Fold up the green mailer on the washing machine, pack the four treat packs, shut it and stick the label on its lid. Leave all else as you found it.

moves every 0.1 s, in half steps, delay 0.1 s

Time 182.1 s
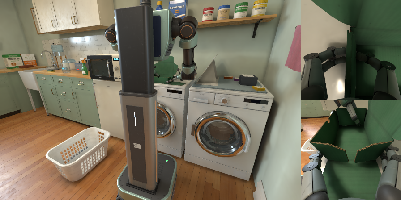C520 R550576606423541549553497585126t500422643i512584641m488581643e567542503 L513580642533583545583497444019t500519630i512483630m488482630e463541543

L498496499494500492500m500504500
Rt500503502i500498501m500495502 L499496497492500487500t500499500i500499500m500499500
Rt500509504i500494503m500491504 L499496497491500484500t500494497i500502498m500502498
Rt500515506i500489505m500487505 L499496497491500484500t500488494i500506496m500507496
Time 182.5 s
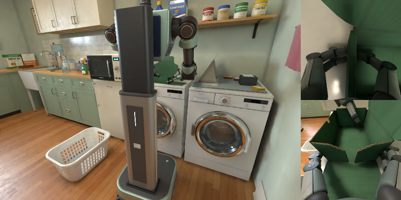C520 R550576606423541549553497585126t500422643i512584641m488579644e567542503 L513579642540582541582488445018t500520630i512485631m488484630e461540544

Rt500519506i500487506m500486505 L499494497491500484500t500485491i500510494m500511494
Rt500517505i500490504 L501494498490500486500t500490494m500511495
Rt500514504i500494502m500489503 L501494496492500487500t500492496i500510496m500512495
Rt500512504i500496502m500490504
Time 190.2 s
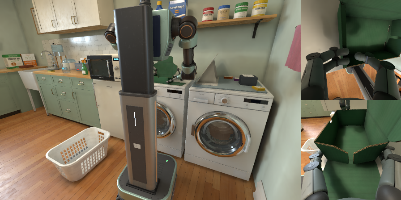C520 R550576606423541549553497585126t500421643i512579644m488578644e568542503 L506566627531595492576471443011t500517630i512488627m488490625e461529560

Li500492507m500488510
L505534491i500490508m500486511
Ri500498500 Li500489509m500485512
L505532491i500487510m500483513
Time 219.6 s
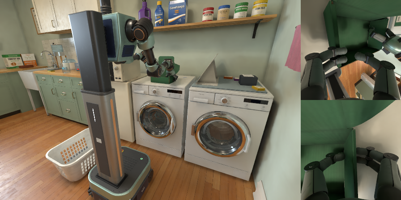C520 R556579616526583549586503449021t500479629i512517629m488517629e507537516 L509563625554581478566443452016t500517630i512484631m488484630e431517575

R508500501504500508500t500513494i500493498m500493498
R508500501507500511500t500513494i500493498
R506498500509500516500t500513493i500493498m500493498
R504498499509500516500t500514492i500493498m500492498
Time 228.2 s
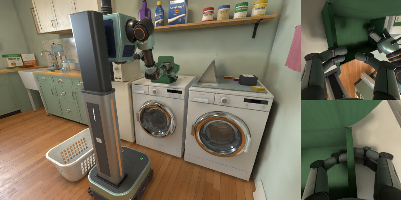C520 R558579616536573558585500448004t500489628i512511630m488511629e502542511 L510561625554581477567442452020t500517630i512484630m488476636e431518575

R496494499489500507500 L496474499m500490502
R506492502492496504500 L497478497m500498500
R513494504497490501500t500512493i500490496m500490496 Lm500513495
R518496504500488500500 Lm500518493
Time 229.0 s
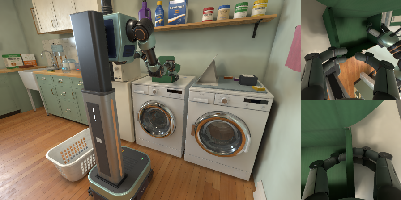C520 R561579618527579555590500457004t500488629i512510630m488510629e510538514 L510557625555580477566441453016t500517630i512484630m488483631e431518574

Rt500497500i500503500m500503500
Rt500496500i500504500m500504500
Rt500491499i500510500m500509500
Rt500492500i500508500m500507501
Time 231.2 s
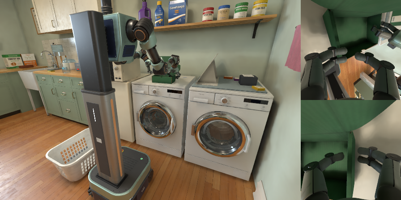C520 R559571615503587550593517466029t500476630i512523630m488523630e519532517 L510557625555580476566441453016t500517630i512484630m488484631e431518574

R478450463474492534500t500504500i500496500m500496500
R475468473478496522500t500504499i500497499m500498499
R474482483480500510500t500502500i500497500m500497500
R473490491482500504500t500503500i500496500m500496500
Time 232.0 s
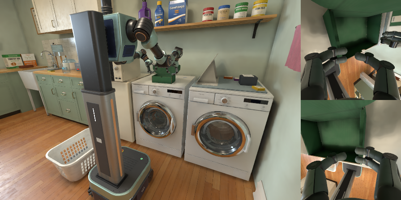C520 R550562606476595522588531463018t500482629i512517630m488517630e525521525 L509557625555580476566441453016t500517630i512484630m488484631e430518574

R499518497t500503499i500496499m500496499
R499514497t500498502i500502501m500501501
R499516497t500499502m500503502
R497520497m500505504
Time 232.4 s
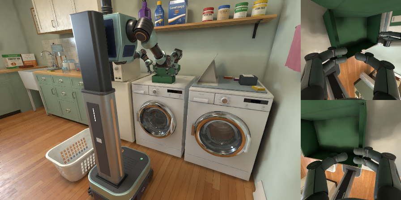C520 R550565606477595522588530463011t500484628i512514630m488512627e524522525 L509557625555580477566441453016t500517630i512484630m488484631e430518574

R497526497m500506505
R496532499i500504502m500507506
R496536499i500505503m500509507
R494536498i500506504m500510508
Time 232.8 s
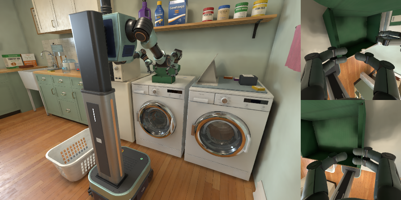C520 R550566606478595522588529463011t500483630i512512628m488510625e524521525 L509556625555580477566441453016t500517630i512484630m488484631e430518575

Ri500507506m500512511
Ri500508506m500513511
Ri500509507m500515512
R494534498i500510507 L498496506
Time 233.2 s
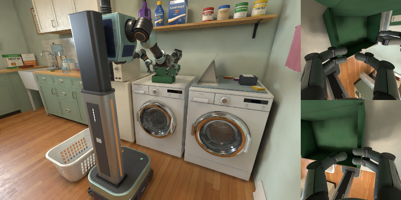C520 R550566606479595522588528463011t500483630i512512628m488510625e524521525 L509556624555580477566441453016t500517630i512484630m488484631e431518575

R494522498i500511507m500516512 L481476519
R494510498i500511507m500518513 L463454536
R496500499i500511506m500518512 L446438547
R499490497m500518510 L439428551
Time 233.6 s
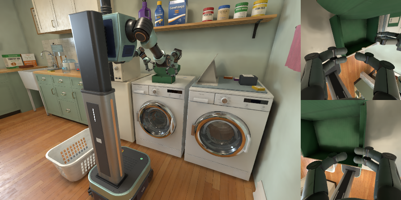C520 R549565607478595521588529463015t500483630i512517632m488514631e524521526 L503550630555580477566441453016t500517630i512484630m488484631e428517578

R504478495i500506502 L436422553
R509468491i500500499m500512505 L435420550
R517460480i500494496m500503500 L434420547
R523458470i500493496m500490494 L434422547
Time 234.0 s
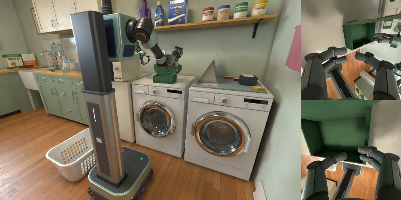C520 R551560606477595521588530463026t500483630i512523634m488530639e525521525 L489533642555580477566441453016t500517630i512484630m488484631e421511587

R527458465m500487493 L436426546
R531460464m500489494 L442434542
R528464467 L465460524
R521472475m500498498
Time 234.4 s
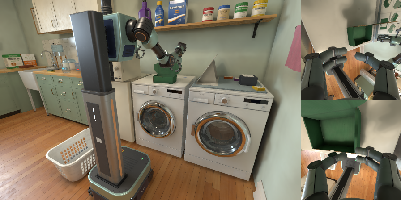C520 R557551599477595522588530463017t500483630i512517631m488517632e530521522 L476518652555580477566441453016t500517630i512484630m488484631e415499596

R511484485m500499499 L501498496
hold
R499498497
hold
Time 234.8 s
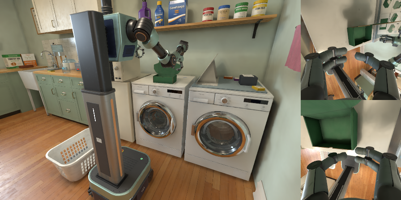C520 R559548596476595522588530463016t500483630i512517631m488516631e533520520 L476518652555580476566441453016t500517630i512484630m488484631e414497597

hold
Rt500493506i500506506m500507506
Rt500478515i500523515m500524515
Rt500456517i500539516m500539516
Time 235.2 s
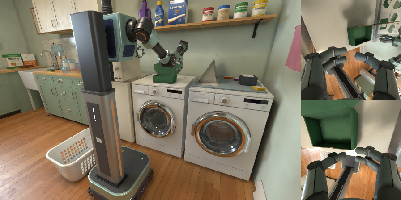C520 R559548596476595522588530463023t500480633i512520634m488519634e533520520 L476518652555580476566441453016t500517630i512484630m488484631e414497597

Rt500454510i500546510m500546510
Rt500464501
Rt500481497 L497498497
Rt500491498i500510498m500510498
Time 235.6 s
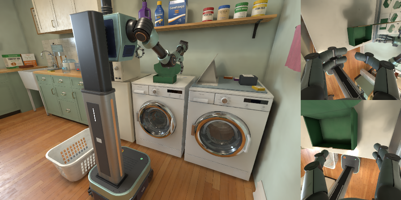C520 R559548596476595522588530463119t500430647i512567648m488567648e533520520 L476518652555580476566441453016t500517630i512484630m488484631e414497597

hold
R499496497t500501500i500501499m500501499
R505492497506482494500t500513500i500490499m500490499 L499474497506496496500
R516484497514456484500i500489500m500489500 L497438497511492491500
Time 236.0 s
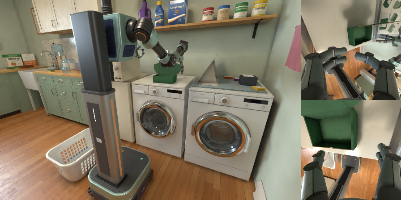C520 R559548596477595522589530465126t500426646i512572647m488572647e533520520 L476518652555580477566441453016t500517630i512484630m488484631e414497597

R523480495516442478500t500511499i500490499m500489499 L496424494512488489500
R523480495516436478500t500507500i500489500m500489500 L496428494510488489500
R522482497516436478500t500506500i500489500m500489500 L497452495507494492500
R522482497514438477500t500505500i500489500m500488500
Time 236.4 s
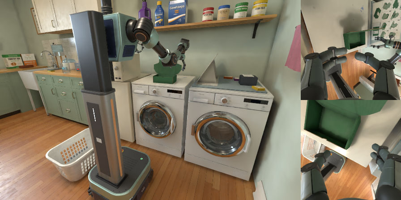C520 R564544596481595524598517510099t500441646i512557647m488556647e535519520 L476503652563577489565440453016t500517630i512484630m488484631e412500597

R523482499513436475500t500506500i500496500m500495500
R523482499512436477500t500507500i500496500m500495500
R522480499512436477500t500508500i500496500
R522480499512436477500t500500501m500495500
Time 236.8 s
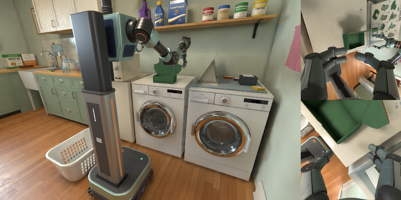C520 R570541596486596525583497555084t500448646i512550647m488548647e537517520 L476502652563577489565440453016t500517630i512484630m488484631e412499597

R521478501510436476500t500497500i500499500m500499500
R523478501508438475500t500502500i500499500
R525478500509438473500t500510500i500493500m500494500
R527476501509438473500t500502500i500499500m500501500
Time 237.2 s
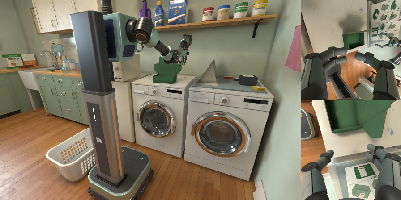C520 R575537597491596527546480586080t500449646i512547647m488546647e538514521 L476502652563577489565440453016t500517630i512484630m488484631e412499597

R529472501507438473500t500501500m500501500
R529470501507436473500
R531468502505436472500
R534464501504436470500
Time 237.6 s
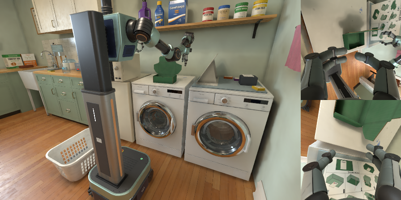C520 R582531598497595530497470595076t500452646i512545647m488546647e541510522 L476502652563577489565440453016t500517630i512484630m488484631e412499597

R538460500504438468500
R540458499504438468500
R543452497503438467500
R544448496501440465500
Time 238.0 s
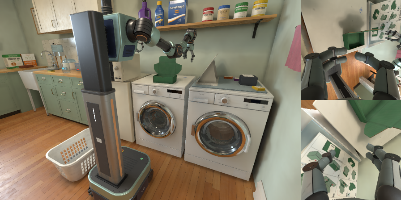C520 R591523598505594533447474581076t500452646i512546647m488546647e544504522 L476502652563577489565440453016t500517630i512484630m488484631e412499597

R549444493501442465500
R554438490500442462500
R551436487498446461500
R549436487497450463500
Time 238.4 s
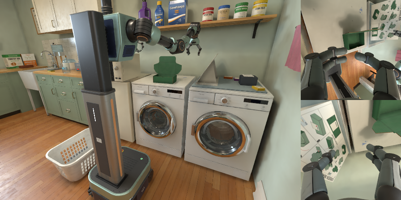C520 R603510597515591537414494550076t500452646i512546647m488546647e548496522 L476502652563577489565440453016t500517630i512484630m488484631e412499597

R533454490498464474500
R513480494499486489500
hold
hold
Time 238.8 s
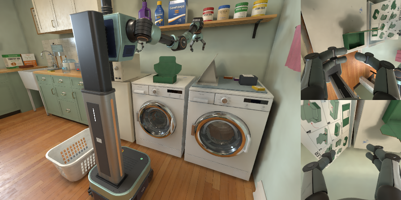C520 R610503596520589540405508531076t500452646i512546647m488546647e550491522 L476502652563577489565440453016t500517630i512484630m488484631e412499597

hold
hold
L497496497
R494498498
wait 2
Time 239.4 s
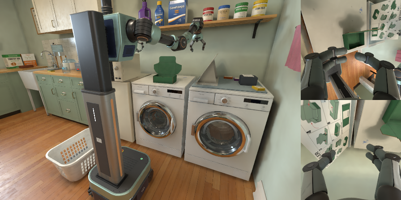C520 R609503596521589540405508531076t500452646i512546647m488546647e550491522 L476502652563577489565440453016t500517630i512484630m488484631e412499597

R497498497
hold
B500499500
B499495501
B498486503
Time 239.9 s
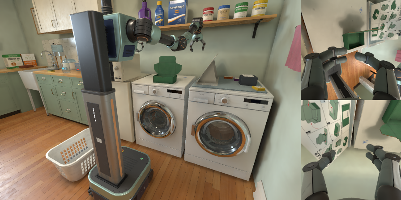C520 R609503596521589540405508531076t500452646i512546647m488546647e550491522 L476502652563577489565440453016t500517630i512484630m488484631e412499597

B497477505
B497468507
B496461509
B495453511
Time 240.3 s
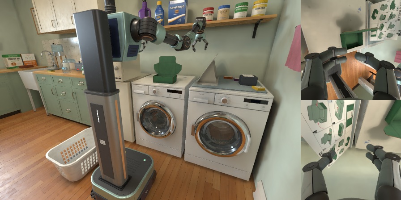C520 R616503593520589540405508530076t500452646i512546647m488546647e557491518 L482502647563577490565440454016t500517630i512484630m488484631e418499591

B494448512
B494443513
B493439514
B493434515
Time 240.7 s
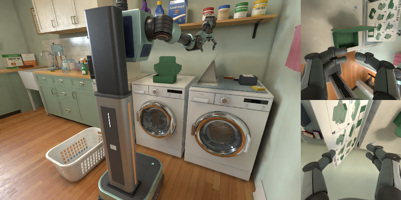C520 R632503586518589541404508526076t500452646i512546647m488546647e574491510 L496502635564577492567440456016t500517630i512484630m488484631e433499578

B492431516
B493432516
B493432515
B493432515
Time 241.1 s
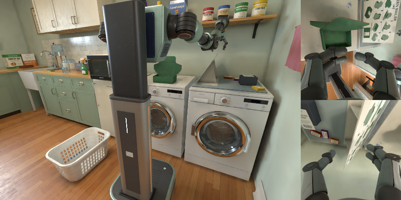C520 R652503579516589542403508521076t500452646i512546647m488546647e598491501 L514502621564577495569440459016t500517630i512484630m488484631e453499562

B492435515
B493438515
B494441514
B494447512
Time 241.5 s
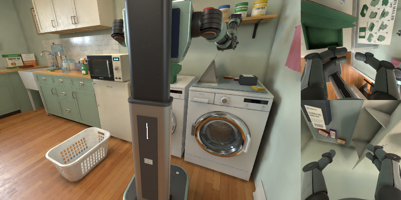C520 R671503574514589543402508517076t500452646i512546647m488546647e621491493 L531502610564577498571440463016t500517630i512484630m488484631e474499547

B494453510
B495461509
B497469507
B498477505
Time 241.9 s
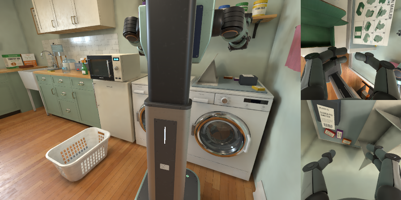C520 R685503570513589543401507514076t500452646i512546647m488546647e638491487 L544502602564577500572440465016t500517630i512484630m488484631e489499537

B498485504
hold
hold
hold
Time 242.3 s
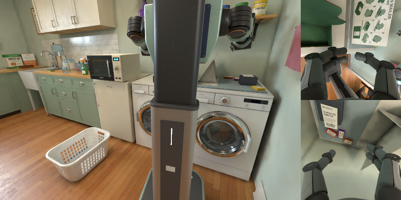C520 R689503569512589543401507513076t500452646i512546647m488546647e644491486 L547502600564577501572440465016t500517630i512484630m488484631e494499533

hold
hold
hold
hold
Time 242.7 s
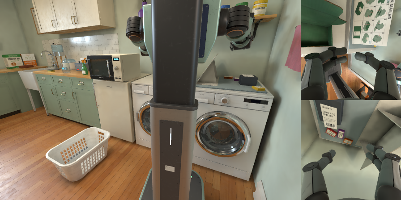C520 R688503570513589543401508513076t500452646i512546647m488546647e644491486 L547502600564577501572440466016t500517630i512484630m488484631e494499533

hold
hold
R509524473497500501500
R523554449493500502500
